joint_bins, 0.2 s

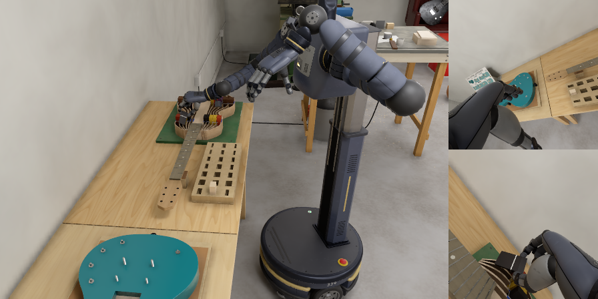R joints 20 45 -44 110 -17 -64 62, 578 -282 118, 45 -27 -85, 88 -4 48, 16, tips 15 25 124, 16 68 126, 7 44 64, -10 42 57, -22 41 52. L joints 96 88 -55 123 92 -94 34, 399 382 462, 0 0 -100, -100 0 0, 96, tips 15 12 123, 21 -106 124, 4 -106 125, -13 -107 122, -28 -104 102. Torso joints 793. Base. Camera 739 1315 877, -18 -84 -52, -97 23 -3

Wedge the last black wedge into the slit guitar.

131 140 120 132 128 141 114 3 128 128 128 128 128 128 128 128 128 128 128 128 128 128 128 128 128 128 128 128 128 128 255 128 128 128 128 128 128 128 128 128 128 128 128 128 128 128 128 128 128 128
